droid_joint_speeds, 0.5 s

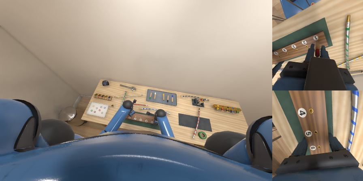R joints -13 -20 102 0 -83 110, 296 -166 20, 0 0 -100, 99 -13 0, 70. L joints -29 -11 106 0 -95 168, 329 79 76, 0 0 -100, 65 76 0, 24. Torso joints 830. Base. Camera 96 5 920, 50 3 -86, 7 -100 0

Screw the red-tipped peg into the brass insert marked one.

[0.00, 0.00, 0.00, 0.00, 0.00, 0.00, 0.39, 0.00, 0.00, 0.00, 0.00, 0.00, -0.37, 0.93, 0.000, 0.000, 0.000, 0.000]
